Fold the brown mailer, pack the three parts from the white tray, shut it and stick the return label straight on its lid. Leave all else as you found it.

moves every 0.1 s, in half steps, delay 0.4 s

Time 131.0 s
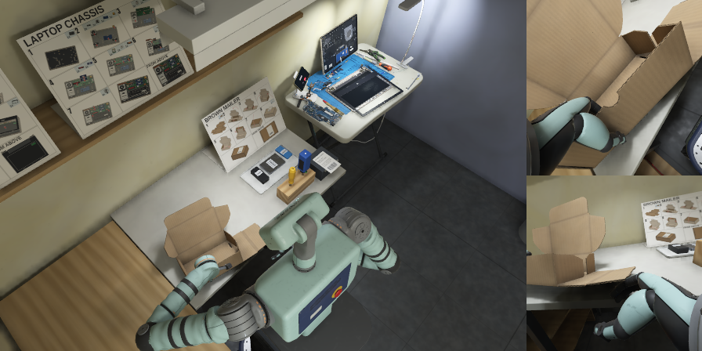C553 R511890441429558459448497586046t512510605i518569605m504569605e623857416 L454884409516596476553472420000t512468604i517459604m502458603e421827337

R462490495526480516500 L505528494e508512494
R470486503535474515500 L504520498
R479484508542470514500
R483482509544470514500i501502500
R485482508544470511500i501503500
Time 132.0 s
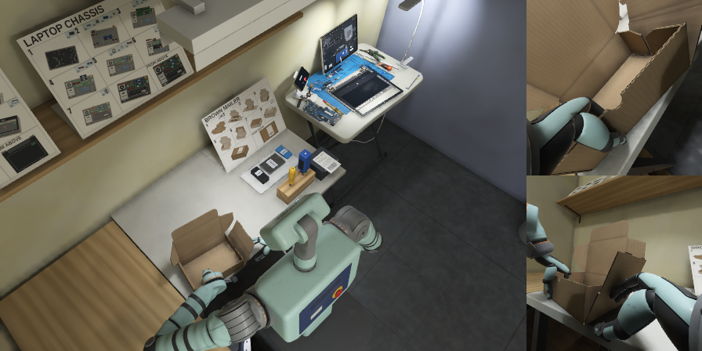C553 R494885438431560460428449548045t512510605i517566605m504569605e612858450 L455894408506599491555489417000t513469604i517460604m502459602e426834330

R483464504538462505500
R477464501538460503500
R473468497538462500500
R464478489534468493500
R457492482528476485500
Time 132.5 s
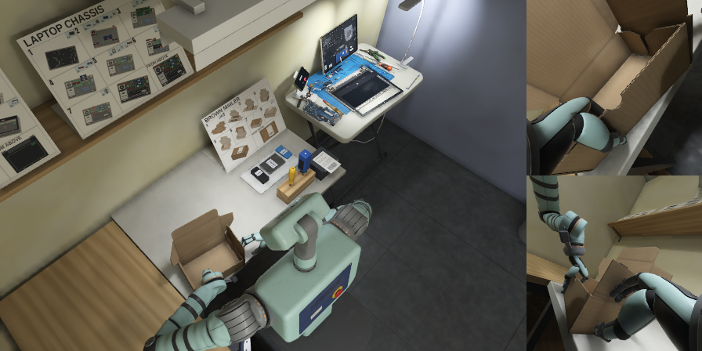C553 R490878439439570464425434499046t512510605i518569605m504569605e600844478 L455894408506599491555489417000t513469604i517460604m502459602e426834330

R458510478523486478500i500504500
R462526476521494468500
R474536481524498459500e386440515
R485538489524500459500i499500500e390434508
R494524495516500474500i499498500e431456502
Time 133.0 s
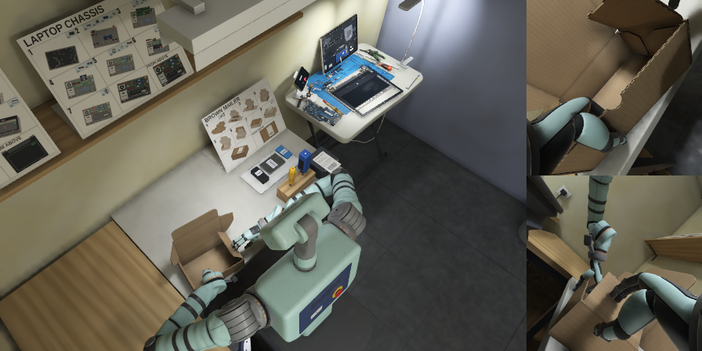C553 R482874437453583472428445458046t512510605i518568605m504569605e576825495 L455894408506599491555489417000t513469604i517460604m502459602e426834330

R500506497505500488500
Ri500498500
hold
R500500500501500499500t500503500i500497500m500500501 L504516496499502501500
R499506501507496490500t500505500i500495500m500500501 L504516496501502501500t506461475i498522486m502507496
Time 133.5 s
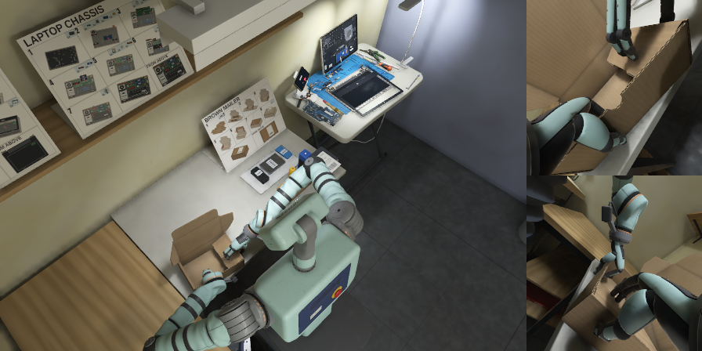C553 R478883434479597487417475449047t512510605i517570605m504569605e555814496 L455894408506599491555489417000t513469604i517460604m502459602e426834330

R499514501512494481500i500495500m500499500 L504516496503500503500
R500520497513496477500t500504500i500501500m500499500 Lt506462477i498521487m502506497
R505524494514498475500t500504500i500502500
R506524497515500478500t500504500
R506522500513500480500t500504500
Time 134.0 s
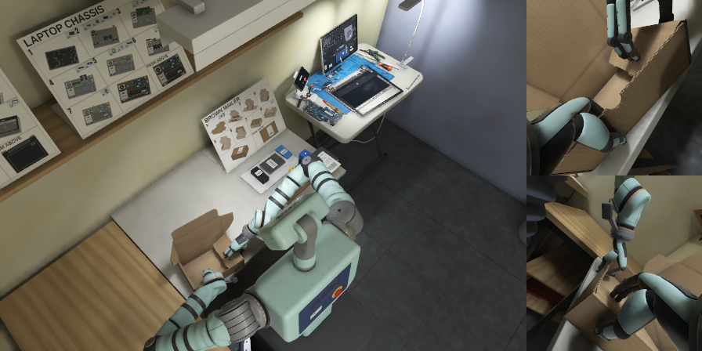C553 R478884435484598490417481447043t513513605i518567605m503570606e548808496 L455894408505600493555491417000t513469604i517460604m502459602e426834329

R504520501511500483500t500504500
R504514501508500488500t500504500 Lt505463477
R506506503500500500500t500504500
R509502505493500510500t500504500
R510496507488500519500t500504500
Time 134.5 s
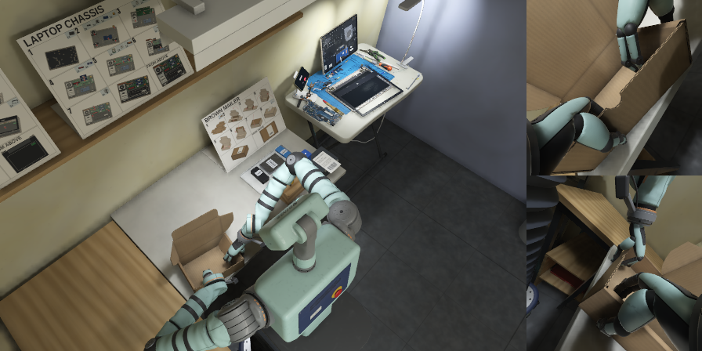C553 R479890434504600503416505445038t513518605i517569605m503570606e534801490 L455894408504600493555492417000t513469604i517460604m503460602e426835329

R510490507484500526500t500504500
R512490505483500528500t500503500i500499500
R510492507484500526500t500504500i500499500
R506494505487500520500t500504500i500499500
Rt500504500i500499500
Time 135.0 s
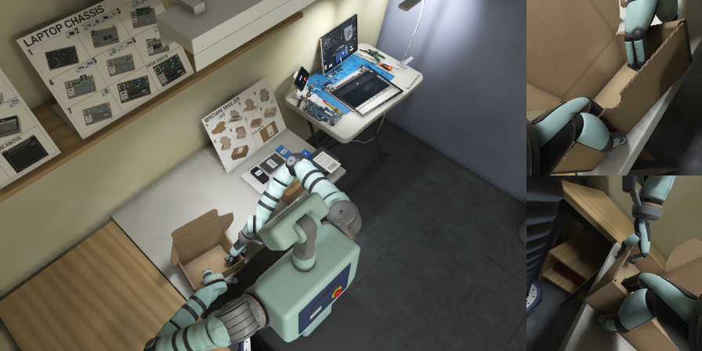C553 R481891435497600498416497445033t513524605i518570605m503570606e545808494 L455894408504600493555492417000t513469604i517460604m503460602e426835329

R500498500504500493500t500504500i500499500m500499499
R497500497515500478500t500500499
R496502496519500471500t501513495i500490499m500494499
R496502496519500471500t503526487i500480497m500489498
R497498497512500481500t505533480i499475494m500487497
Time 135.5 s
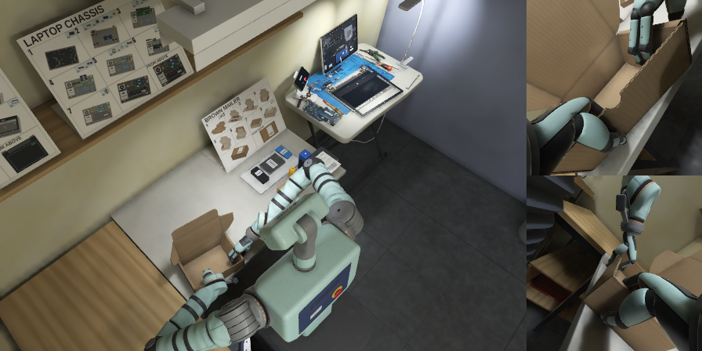C553 R482890436483598488418479446029t513529605i518570605m503571606e554814496 L455894408504600493555492417000t513469604i517460604m503460602e426835329

Ri499478495
R500498500t505534480i499479495m500490498
Rt505533480i500480495
hold
hold
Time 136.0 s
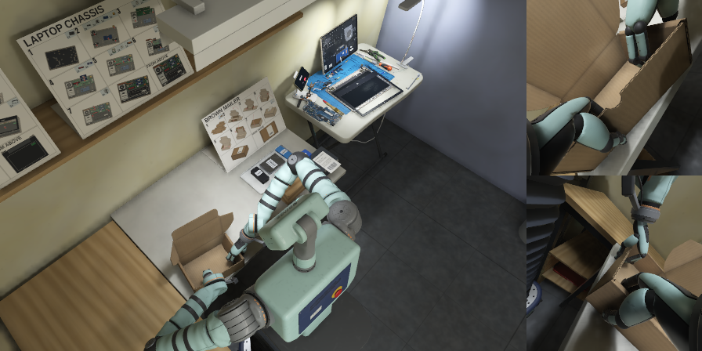C553 R482891436503600502416503445020t513532603i517564605m503565604e539803492 L455894408504600493555492417000t513469604i517460604m503460602e426835329

Rt505532481i500487496m501494499
Rt505531481
R493494493497500503500t505531480m500496499
R488494492493498510500t505532479
R484492491488498519500
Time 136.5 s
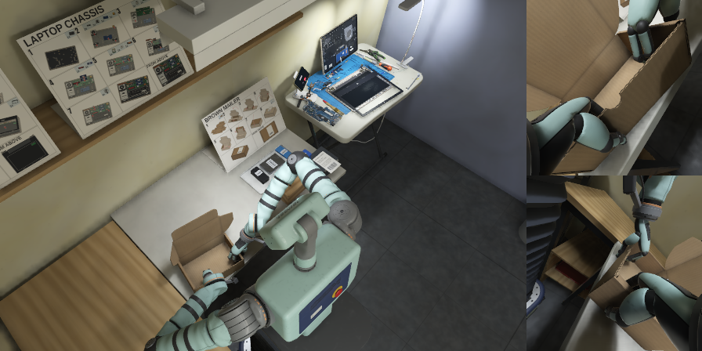C553 R482891437503600502416504445004t513538602i517554603m503556602e539802493 L455894408504600493555492417000t513469605i517461604m503460602e426834329

R490492493484498523500
R497492494484498526500i499486495
R500492497484500526500i499486494 L507516498
R501490499484500523500t506532479m500496499
R501492499489500517500m500495498
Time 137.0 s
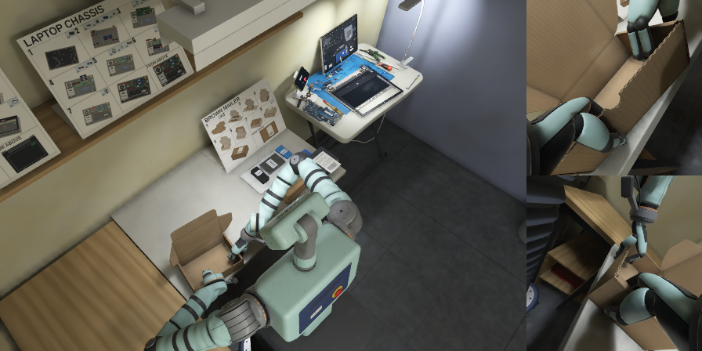C553 R481891436495600497417494445004t512537603i518553603m503555603e546809495 L455894407504600493555492417000t512470605i517461604m503460602e426834329

R500492497497500506500
R498494496507498490500
R494494495514498475500
R491496492520500469500
R491496492520500469500t506529481i500483493e404424475
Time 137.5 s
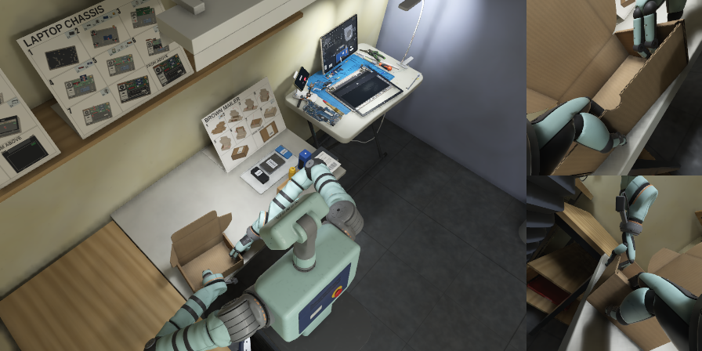C553 R482891437479597486419474447004t512538603i517554604m503556603e558818496 L455894407504600493555492417000t512470605i517461604m503460602e426834329

R494496495512500481500e435446479
hold
hold
L507508498t504470486i499515492m501504498
L507502498t501489497i500505498m500501500
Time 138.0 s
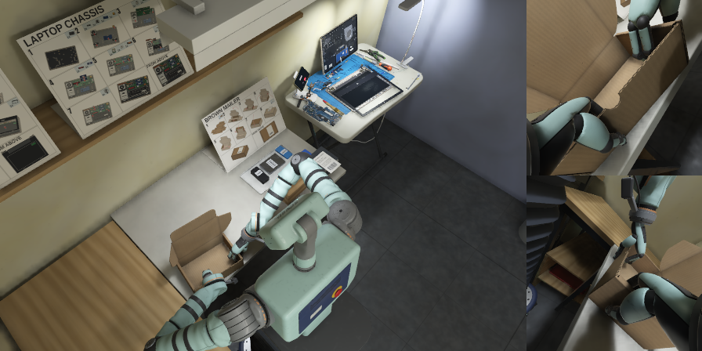C553 R482891437502600502417502445003t512538603i517554604m503556603e538801492 L455894408504600493555492417000t512470605i517461604m503460602e426834329

L507496498t500501500i500500499m499500500
L507488498t500501500i500499500m500499500
L503462500t500501499i500499499m500498499
R503498497 L501436501501500501500t501501500i500498500m500497500
L503426500t501504499i500493500m499494500
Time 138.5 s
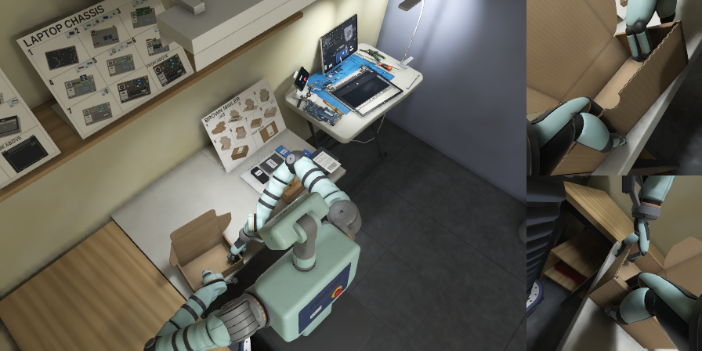C553 R481891437503600502417504445003t512538603i518554604m503555603e538801492 L455893407504600493555491417000t512471605i518460604m503460603e426834329

L503428503500504500500t501509499i500486501m500487502e477462514
L508438515503522500500t500507499i500487501m500487502
L511450532507540498500t500504500i500491501
L515472540508550497500m501495501
L515490543510554498500
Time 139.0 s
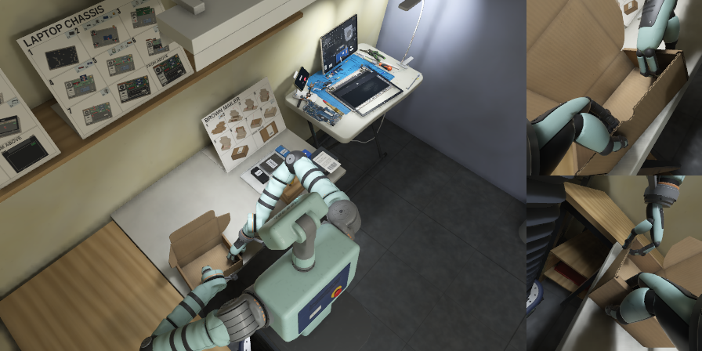C553 R481891436502600502417503445003t512539603i518555604m503556603e538801492 L455880407504600493554492416008t512475604i517454604m503454602e422828330

L516496545513556498500t500499500i500499500
L516498545513558498500
L515500546511558497500
L515500546511558497500
L516498547511558497500
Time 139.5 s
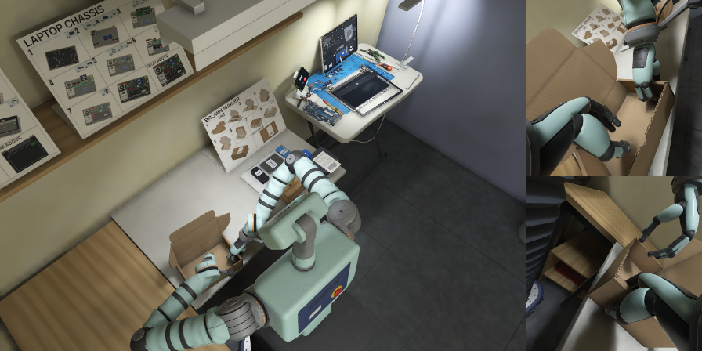C553 R481891436502600502417503445003t512539603i518555604m503556603e538801492 L458871417504600499516498401025t513480604i518443605m504442605e419820334

L515498546511556497500
L515500546511556497500
L513500548511556497500
L513498548513556498500
L515496543513554498500
